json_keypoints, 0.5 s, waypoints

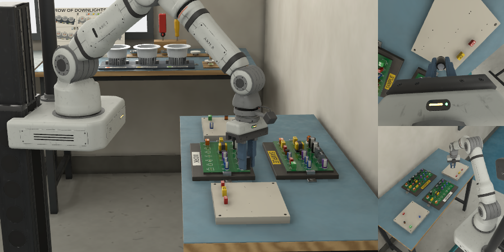R 609 -301 96, 1 -1 -100, -66 -75 0, 20. Base. Camera 670 -1866 680, -13 95 -29, 99 13 -1
{"arm": {"points": [607.7, -299.9, 215.7, 622.2, -285.8, 95.7, 595.4, -316.0, 95.7]}, "base": [0.0, 0.0, 0.000]}

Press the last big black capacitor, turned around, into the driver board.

{"arm": {"points": [594.2, -203.5, 215.1, 594.0, -193.7, 95.0, 596.5, -213.9, 95.1]}, "base": [-0.1, 0.0, 0.000]}
